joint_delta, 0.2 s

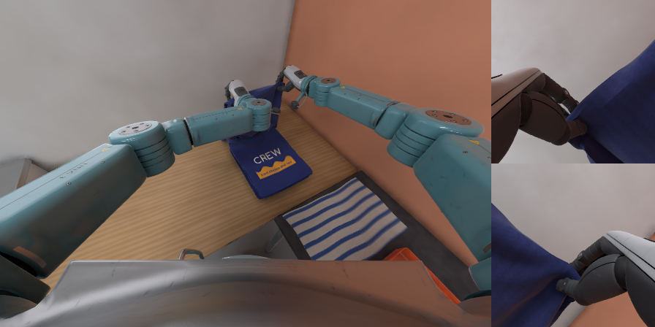R joints 77 24 -88 48 -13 2 95, 750 -141 1111, 58 29 -76, 68 34 65, 0, tips 22 41 123, 22 58 127, 6 53 125. L joints 72 -2 -85 62 -9 -89 95, 656 45 1109, 57 29 -76, -68 -34 -64, 2, tips 14 -37 124, 22 -54 126, 1 -55 126. Torso joints 431. Base. Head 0 55. Camera 105 0 1477, 57 0 -82, 0 -100 0

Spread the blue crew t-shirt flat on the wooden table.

R497533477553510477506501t498531483i498471486m499489494 L483497499518496481505498t507463481i497525487m504515492
